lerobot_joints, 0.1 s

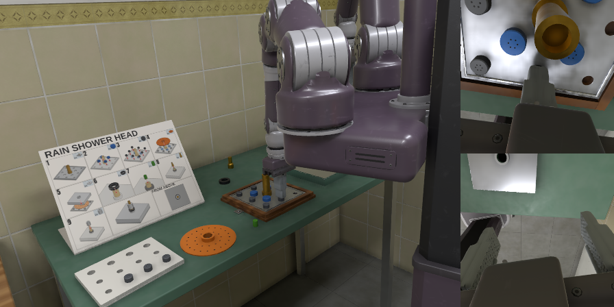R joints 56 11 26 101 1 41 -57, 260 -490 316, 1 0 -100, 0 -100 0, 94. L joints -49 62 23 80 -1 15 36, 323 -117 39, 0 0 -100, -25 -97 0, 0. Torso joints 856. Base. Camera -211 756 510, 61 -74 -31, -79 -61 -10
{"right_j1.pos": 56.4, "right_j2.pos": 11.5, "right_j3.pos": 26.3, "right_j4.pos": 100.6, "right_j5.pos": 0.5, "right_j6.pos": 41.5, "right_j7.pos": -56.7, "right_grip.pos": 100, "left_j1.pos": -49.4, "left_j2.pos": 61.8, "left_j3.pos": 22.9, "left_j4.pos": 80.4, "left_j5.pos": -0.9, "left_j6.pos": 15.1, "left_j7.pos": 36.0, "left_grip.pos": 0, "t1.pos": 855.8, "forward.pos": 0.0, "left.pos": 0.0, "turn_left.pos": 0.0}

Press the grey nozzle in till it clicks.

{"right_j1.pos": 56.4, "right_j2.pos": 11.5, "right_j3.pos": 26.1, "right_j4.pos": 100.5, "right_j5.pos": 0.5, "right_j6.pos": 41.8, "right_j7.pos": -56.8, "right_grip.pos": 100, "left_j1.pos": -49.5, "left_j2.pos": 62.0, "left_j3.pos": 23.1, "left_j4.pos": 80.4, "left_j5.pos": -0.5, "left_j6.pos": 14.9, "left_j7.pos": 35.7, "left_grip.pos": 0, "t1.pos": 854.4, "forward.pos": 0.2, "left.pos": -0.2, "turn_left.pos": 0.0}
